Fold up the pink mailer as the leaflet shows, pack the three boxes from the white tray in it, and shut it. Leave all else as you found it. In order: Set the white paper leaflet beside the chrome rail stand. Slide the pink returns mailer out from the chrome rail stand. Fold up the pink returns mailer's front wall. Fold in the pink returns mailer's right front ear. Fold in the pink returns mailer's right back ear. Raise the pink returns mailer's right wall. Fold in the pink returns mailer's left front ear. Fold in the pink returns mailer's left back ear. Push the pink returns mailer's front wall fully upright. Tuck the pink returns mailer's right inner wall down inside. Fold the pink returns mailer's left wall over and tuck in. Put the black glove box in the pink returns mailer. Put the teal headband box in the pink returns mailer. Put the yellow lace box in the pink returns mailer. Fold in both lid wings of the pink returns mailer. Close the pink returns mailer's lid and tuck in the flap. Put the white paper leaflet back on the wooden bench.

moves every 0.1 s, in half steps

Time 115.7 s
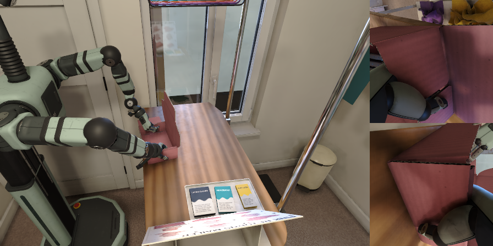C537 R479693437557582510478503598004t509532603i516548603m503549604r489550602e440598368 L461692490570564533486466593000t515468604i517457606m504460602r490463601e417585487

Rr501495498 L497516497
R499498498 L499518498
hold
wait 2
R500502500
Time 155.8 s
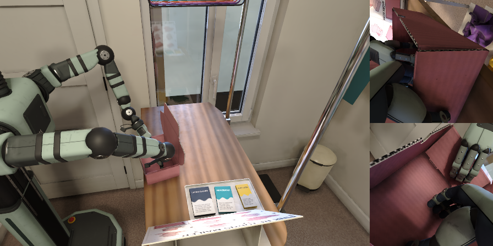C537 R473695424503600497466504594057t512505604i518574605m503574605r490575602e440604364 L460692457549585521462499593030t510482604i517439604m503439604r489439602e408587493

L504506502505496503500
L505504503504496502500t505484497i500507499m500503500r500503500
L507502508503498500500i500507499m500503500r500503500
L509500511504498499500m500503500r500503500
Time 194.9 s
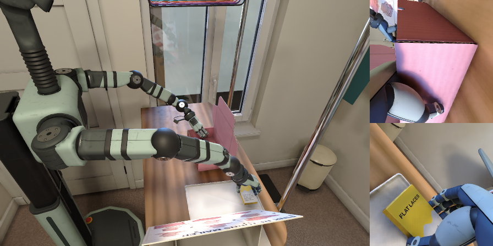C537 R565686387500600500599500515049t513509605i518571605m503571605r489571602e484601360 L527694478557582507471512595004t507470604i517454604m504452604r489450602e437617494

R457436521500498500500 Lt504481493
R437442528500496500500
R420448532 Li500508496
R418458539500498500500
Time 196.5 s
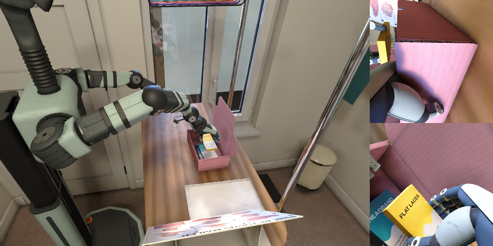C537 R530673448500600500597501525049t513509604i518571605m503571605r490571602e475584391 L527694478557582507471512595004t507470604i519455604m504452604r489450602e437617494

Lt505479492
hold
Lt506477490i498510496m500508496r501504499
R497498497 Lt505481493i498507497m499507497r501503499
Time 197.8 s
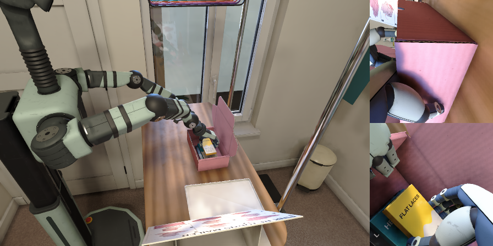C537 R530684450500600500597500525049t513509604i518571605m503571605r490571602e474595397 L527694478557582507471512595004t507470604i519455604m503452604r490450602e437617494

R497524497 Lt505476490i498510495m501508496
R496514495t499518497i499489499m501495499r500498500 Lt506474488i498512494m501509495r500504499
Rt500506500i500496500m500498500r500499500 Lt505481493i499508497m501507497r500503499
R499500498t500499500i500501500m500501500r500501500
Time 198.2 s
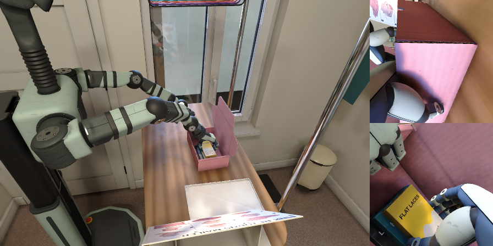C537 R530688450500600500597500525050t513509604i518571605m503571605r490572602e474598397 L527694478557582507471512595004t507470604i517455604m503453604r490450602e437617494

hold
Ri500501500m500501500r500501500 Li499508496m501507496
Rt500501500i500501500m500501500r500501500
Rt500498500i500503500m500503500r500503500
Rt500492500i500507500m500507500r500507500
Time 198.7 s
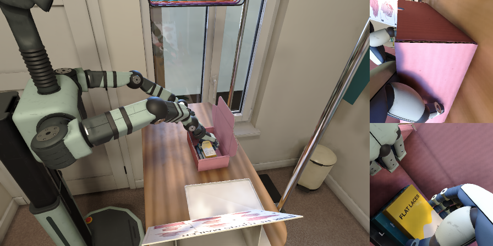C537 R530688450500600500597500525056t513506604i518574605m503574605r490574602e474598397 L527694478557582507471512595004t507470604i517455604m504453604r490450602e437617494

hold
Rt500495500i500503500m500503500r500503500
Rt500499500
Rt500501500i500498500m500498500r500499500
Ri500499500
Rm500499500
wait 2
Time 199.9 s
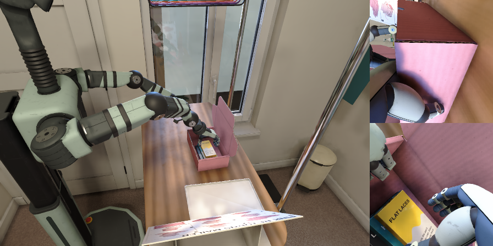C537 R530682450500600500597500525065t513501604i518578605m503578605r490578602e474593396 L527694478557582507471512595004t507470604i518455604m504452604r490450602e437617494

R488448505504496502500t500506500i500495500m500495500r500496500 L490498504500494500500
R481448514507492502500t500509500i500492500m500492500r500492500e503470479 L482498510500488500500i499508497
R471448522510490502500t500511500i500490500m500490500r500490500e501470483 L473498521502486499500t505479492
R464446529510490502500t500502500i500497500m500496500r500494500e495468488 L468498525500488500500t504481493
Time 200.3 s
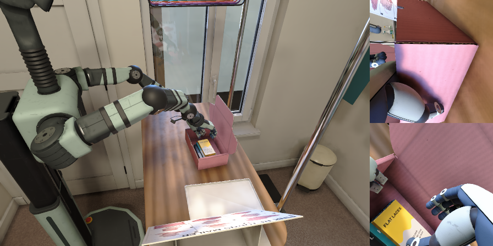C537 R526669454499600505595500530046t513510604i518569605m503569605r490570602e474584392 L523694482557582512464512593004t507470604i518454604m504452604r490450602e437612497

R461440526508490503500t500508500i500496500m500498500r500494500 L470498523500488500500
R462434514510490502500t499500500i500499500m500499500r500499500 L477498517500488500500t505478491i499510495m500508496
R466422498516494497500t500504500i500495500m500495500r500496500 L487498509500492500500t505480492
R470412481520498493500t500504500m500497500 Lt505481493i499508496
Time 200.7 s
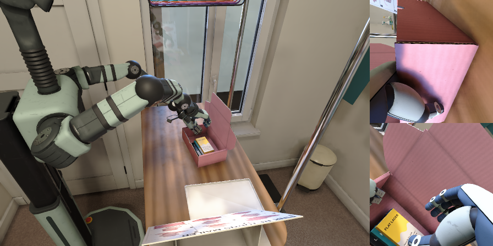C537 R518654456499599515593496535041t513513605i518566606m503566605r490566603e473574386 L519694485555582515458512590004t507470604i519455604m503452604r490450602e435607500

R471400467523498490500t501517497i500490499m500495499
R472400461523498490500t500501500i500498500m500499500
R482434473515500495500t500498500m500499500
R492476491
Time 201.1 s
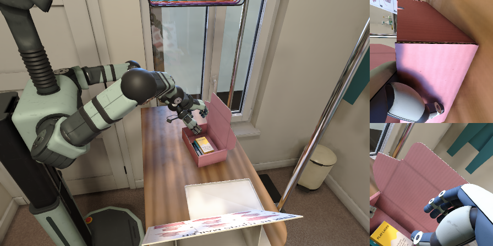C537 R514637451504596528593486535033t513517604i518562605m503564605r490564603e470562370 L519694485555582516458512590004t507470604i518455604m503452604r490450602e435607500

hold
Ri500501500
hold
Lt505478491i499510496
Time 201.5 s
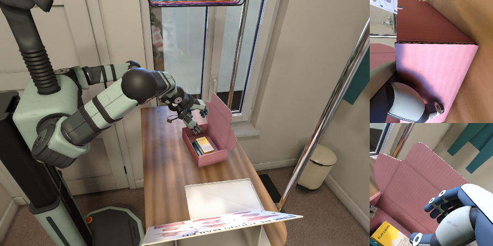C537 R514638451503596527593487535035t513516604i518563606m503563605r490564603e470562370 L519694485555582515458512590004t507470604i518455604m503452604r490450602e435607500

Lt504481493i499508497m501507497
R499498496
hold
hold
hold
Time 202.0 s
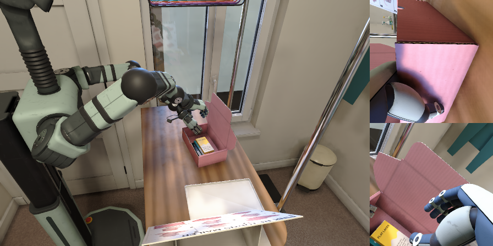C537 R514638451504596527593487535035t513516604i518563606m503563605r490564603e470562370 L519694485555582515458512590004t507470604i518455604m504452604r490450602e435607500

R496496498503500497500 Lt502490497i499504498m500504498r500502500
R496494498506502495500 Lt501500500i500501500m500501500r500501500
R497488497506504495500 Lt500501500i500499500m500499500r500499500
R497482497507506496500
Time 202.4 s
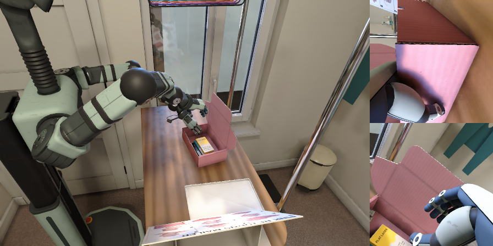C537 R514636450507595531593483532035t513516604i518563606m503563605r490564603e470561369 L519694485555582515458512590007t506472604i518454604m504451604r490449602e435607500

R497478497507504496500 Lt500500499i500499500m500499500r500498500
R499476496506504495500 Lt500501500i500498500m500498500r500498500
R498474494506504495500 Lt501505500i500494500m500494500r500495500
R505470496508504493500 L496494498t502503500i500497500m500497500r500498500
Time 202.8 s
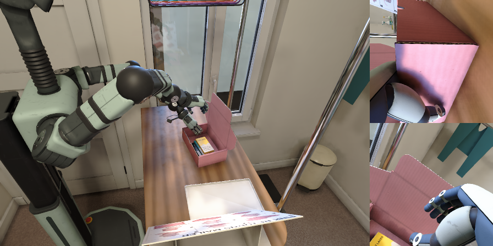C537 R515631450511593535593478528035t513516604i518563606m503563605r490564603e469559367 L519694485555582515458512590013t507475604i518450604m504448604r490446602e435607500

R544460502509498492500 L486472493t503505500i500494500m500495500r500496500
R586450508512492490500 L474448488t504506500i500492501m500493501r500494500
R608450509514490488500 L467430483
R607458511511490488500 L466426485498498501500t503504501i499494501r500497500e477424517
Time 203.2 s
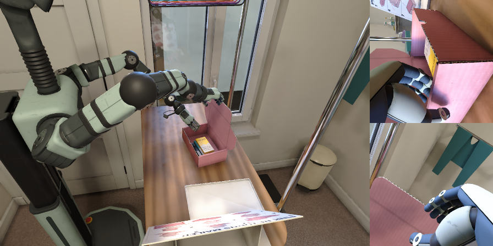C537 R533621453516588544590469531035t513516604i518564606m503563605r490564603e471562364 L514682483555582516457512590026t511480604i518442605m504441605r490440602e433595502

R570474508508494491500e522534510 L475438492486490515500r500499500
R529490506 L484454506475480529500
R510498505 L487464519472476538500t501500500
R505500503 L487466527470476539500
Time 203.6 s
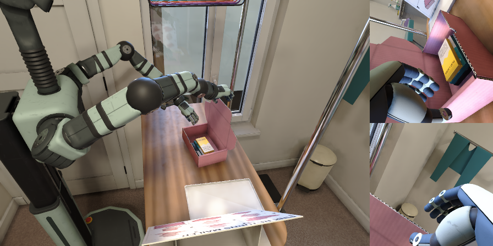C537 R541619454518587546588465531035t513516604i518564605m503563605r490564603e474566366 L510673485535593507442516580029t512482605i517440605m504440605r490440602e428585505

R504500502 L485474532470476539500
R503500500 L485476537469476537500
R503500500 L484478540469476537500
R502500499 L484480543472476538500
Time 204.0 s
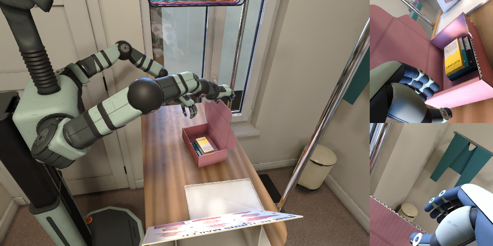C537 R542619455518587546588465531035t513516604i518564605m503563605r490564603e474567367 L506669492508599488424514564029t513481605i517440605m504440605r490440602e425586509

R500500500500500497500 L486482541472476538500
R502500499 L486482539470476536500
R502500499 L488480535470476536500
R503500500 L491480529472474535500t500499500i500501500r500501500
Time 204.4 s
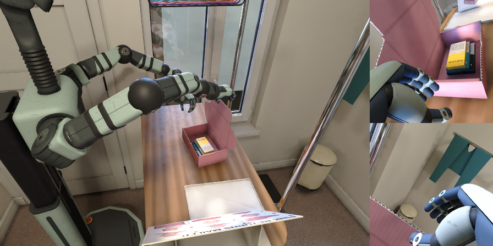C537 R543619455519587546588464531035t513516604i518564605m503563605r490564603e474567367 L503665500486593466412504547029t513481605i517440605m504440605r490440602e424592512

R504500499 L498478525477466522500m500501500
R504500499502500499500 L507476523484458509500
R503500500 L515470524487456500500
R504500502 L525472526487454500500
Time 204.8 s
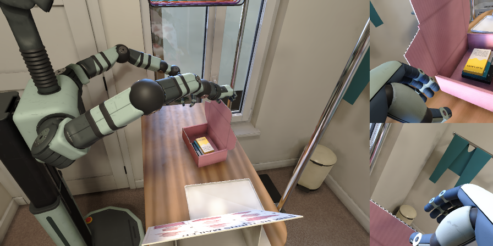C537 R544620455519586547588464531035t513516604i518564606m503563605r490564603e475568368 L506660506493586450402502517027t513481605i517441605m504441605r490441602e420593516

R506502500 L535474528489454502500
R507502499502500499500 L539478527489454502500
R506502498 L541482523490454501500
R502502499500500497500 L537488515489454499500t500499500i500501500m500501500r500501500
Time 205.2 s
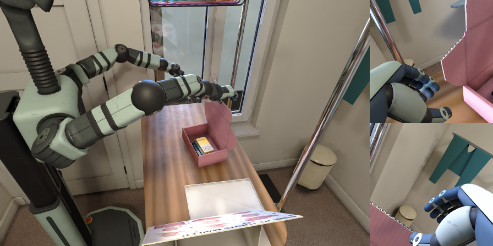C537 R546620456520586547588463531035t513516604i518564606m503563605r490564603e475569369 L515656511510582444402500483027t513481605i517441605m504441605r490441602e419593517

R497502497 L535494504487458498500t500495499i500503500
R497504497 L535498491486464496500t500499500i500501500
R497504497 L539502474485468495500
R499506498 L538508467486470493500t500501500
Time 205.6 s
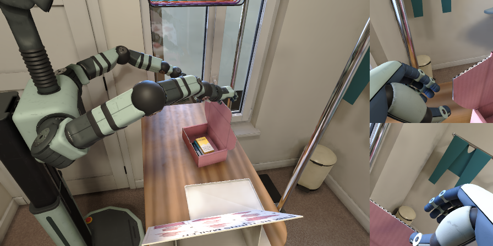C537 R546621456520586547587462531035t513516604i518564606m503563605r490564603e475570369 L524656509528575440410500457024t513479605i517443605m504442605r490441602e421594516

L524504476492480497500
L506500489
hold
hold
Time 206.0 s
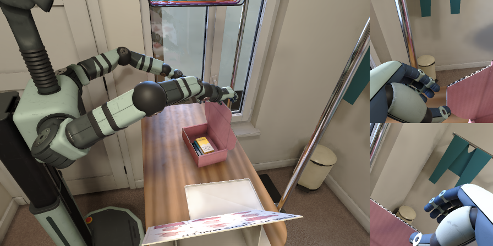C537 R546622456520586547587462531035t513516604i518564605m503563605r490564603e475570369 L527656507532573440412499452024t513479604i517442605m504442605r490441602e422595515

hold
hold
L499498496
hold
L499498496
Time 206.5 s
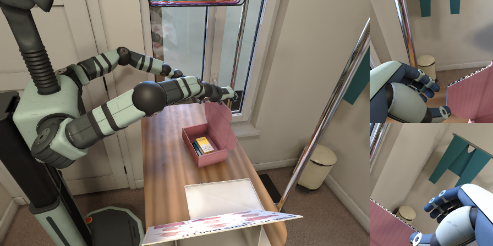C537 R546622456520586547587462531035t513516604i518564606m503563605r490564603e475570369 L527656507532573440412499452024t513479604i517442605m504442605r490441602e422595515

hold
hold
R497498497
R497506497t500503500i500496500m500497500r500496500 L501508492t500497500i500503500m500503500r500504500
R497522497t500504500i500497500m500499500 L509524479502502499500i500502500m500501500
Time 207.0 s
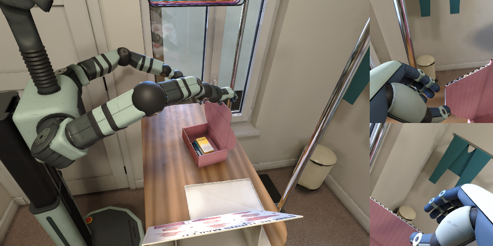C537 R546623456520586547587462531033t513517604i518562606m503562605r490562603e476570369 L527658506532573440412500452022t513478604i517444605m504443605r490443602e422596514

R499532498t500501500i500498500m500499500r500498500 L515534471t501491498i500505499m500502499r500503500
R500534497t500501500i500498500m500499500r500499500 L515534471500502500500t500499500i500501500m500502500
R500530497t500506499i500495499m500497499 L510526475500502500500t500497499i500503499
R497522497t500501500i500499500m500499500 L504516483499504498500t499503501i500499500m500500501
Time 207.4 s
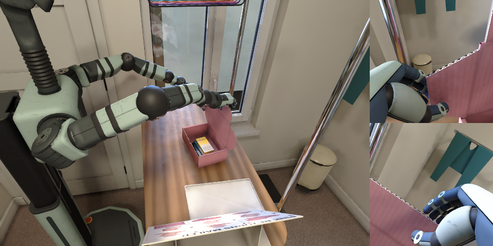C537 R547630456520586547587462531026t513520604i518558605m503560605r490561602e477573370 L531665501531573440411500454015t513474604i517447605m504445605r490445602e427601511

R496512498t500503500i500497500m500496500r500496500 L501506489t499499501i500503500m500503500r500504500
R496504498t500502500i500496500m500496500r500494500 L498502494t500498501m500505500r500505500
Rt500503500i500495500m500495500 Lt500496501i500503501r500505500
Rt500503500i500495500m500495500r500494500 Lt500495500i500504500m500505500r500505500
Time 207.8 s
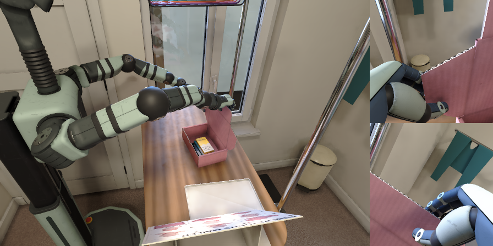C537 R546631456520586547587462531021t513522604i518555605m503557605r490556603e477574370 L531665500531573439411500455011t513472605i517449605m504449605r490449602e427603510

Rt500503500i500495500m500496500r500494500 L497498500t500495500i500505500m500505500r500505500
Rt500503500i500495500m500495500r500494500 Lt500494500i500506500m500505500r500505500
Rt500503500i500495500m500495500r500494500 Lt500494500i500505500m500505500r500505500
Rt500503500i500495500m500495500r500494500 Lt500499500i500506500m500505500r500504500
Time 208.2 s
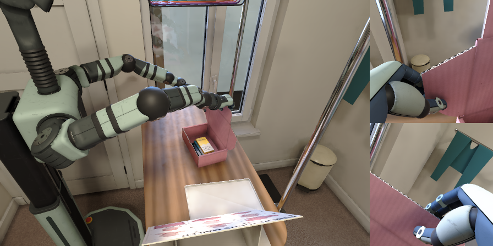C537 R546631456520586547587462531012t513525604i518549605m503551605r490549603e477574370 L531665500531573439411500455001t513468605i517454606m504454606r490455602e427603510

Rt499503500i500494500m500495500r500494500 Lt500493497i500503498m500502498r500504500
Rt499504500i500494500m500495500r500495499 Lt501486494i500505497m500503497
Rm500495500 Lt502480491i500507496m500504497
Rt500504500i500498499m500495500 Lt502482493
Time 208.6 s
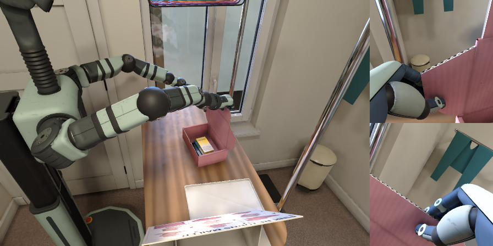C537 R546631456520586547587462531003t512529604i518545606m503544605r490542602e477574370 L531666500531573439411500455000t513465604i518455605m503453605r490459602e427603510

Rt500502499i499496498m500500499r500498500 Lt502484493m500506497r500501500
Rt501509497i499492497m500499499r500496500 Lt502485494m500507497
Rt502516494i499490496m500498498
Rt502519493
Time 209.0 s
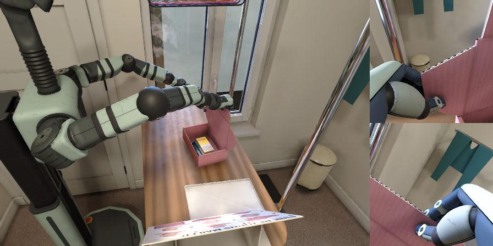C537 R546631456520586547587463531001t512528604i518541605m503542604r490539602e477574370 L531666500531573439411500455000t513465604i519455605m503454605r490460602e427603510

Rt502520493i499492497m500497499
hold
Rt502518494
Rr501497499
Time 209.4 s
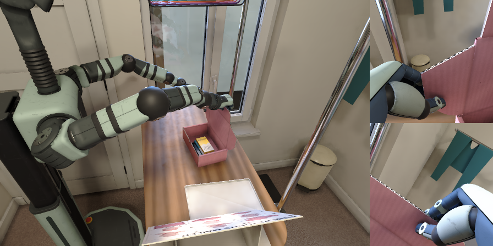C537 R546631456520586547587463531000t512530604i517542605m503541604r489540602e477574370 L531666500531573439411500455000t513466604i519455605m503454605r490460602e427603510

R492500497503500492500
R483504493507500478500
R475506490511500467500
R470510489513500463500
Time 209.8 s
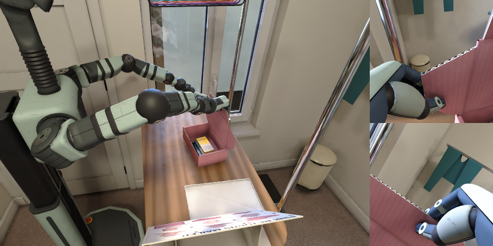C537 R543631455534579552580447528000t513530604i517542605m503541604r490539602e478574367 L531666500531573439411500455000t512466604i519456605m503454605r490460602e427603510

R467518489512498465500
R463528487511498467500
R464538486509500474500
R471548488504502486500t501516494i500489496m501497499
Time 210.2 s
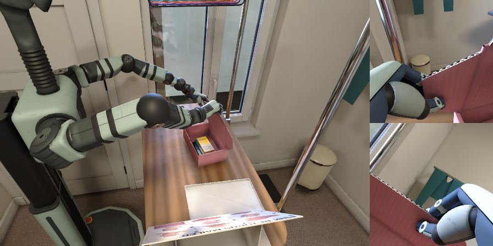C537 R536634453550565558566429523000t514532604i517543606m503542604r490540603e479577366 L531666500531573439411500455000t512466604i518456605m503453606r490460602e428603510

R481548493t500507498i500494498m500498499r500498499 Lt504484494i498507497m501508496
R486540496497500503500t499498501i499500500m500498499r500498499
R490532498495498507500t499497501m500499499
R490522498497498508500i499502500r501497498
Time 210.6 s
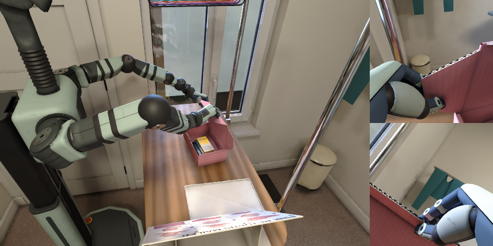C537 R534638452550565557566429524002t513528605i517543606m503543605r489544604e480578367 L531665500531573439411500455000t512466604i517456605m503454605r490460602e428603510

R487518498497500508500t500500499m500500499r501497498
R487518498497500508500t500500499i500503500m500500499r501498498
R487520498496500511500t500500499i500505501m500501500e506514492
R487526498496498514500t500496499i500511500m500507500r501503499
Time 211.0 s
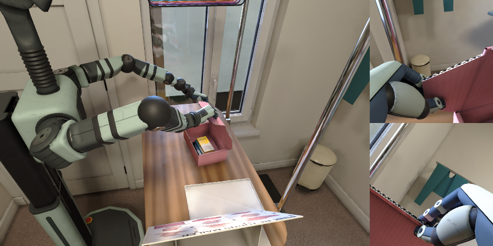C537 R531640452546569556570433524006t512526604i517543606m503546604r490546603e480578365 L531666500531573439411500455000t511467605i517457604m503454606r490460602e428603510

R488532495496498517500t500492499i500519499m500510500r500509498
R488536495494500518500t500488499i501518498m500515500r501511498 Lt505483493i500505498
R492534497495500515500t500499500i501504499m500506500r500505498
R493534498495500512500t500500501i501499500m500504500r500503498
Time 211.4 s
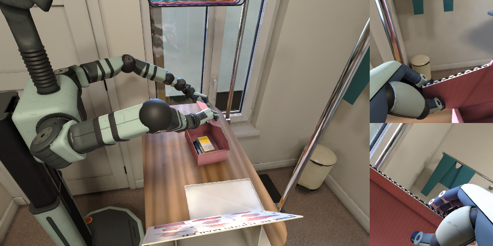C537 R530645451540575554576441526029t512518604i518559605m503560605r490560602e480579363 L531666500531573439411500455000t511467605i517457604m503452606r490460602e428603510

R493532498495498512500t500499501i500500501m500504500r500503499
R493532498495498512500t500493500i500505500m500508500r500507499
R495508485496500511500t500490500i500509500m500511500r500510499 Lt507482493i500503499m501510495
R498468467496500511500t500489500i500510499m500512499r500513499
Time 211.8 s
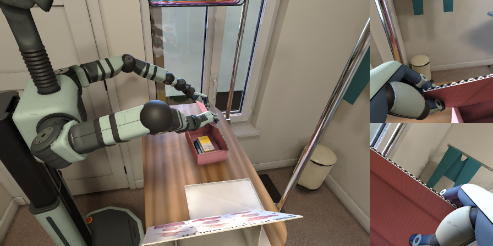C537 R529648450534578552580446528041t512514604i518567606m503568605r490567600e480580363 L531666500531573439411500455000t510468605i517458604m504452606r490460602e428603510

R502434453495500515500t500490500i499510499m500512499r500513500 Lt508481492i500502499
R501418452491500523500t500494500i499507499m500504500r500506501 L495498497501500502500
R504420452489500530500t500498500m500498501r499499502 Lt506483493i500505498
R506430452491500532500t500501500i500498500m500495501r499496502
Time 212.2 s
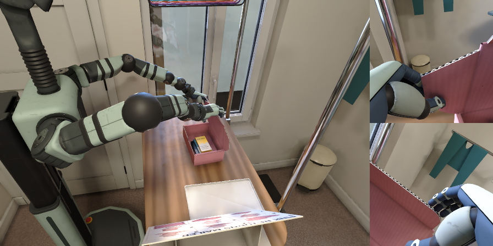C537 R530631439519586547588464531058t512505604i517577604m503575605r490576601e475568351 L531665500531573439411500455000t513466604i517455605m504453605r490460602e428602510

R520460435495502534500t500505500i500494501m500497501r500495501
R537500408506504540500t500508500i500490501m500496500r500493500e498522436
R549532392514504544500t500511500i500489500m500493500r500491500e508550430
R553548390517504544500t500504500i500490500m500490500r500490500e512558447
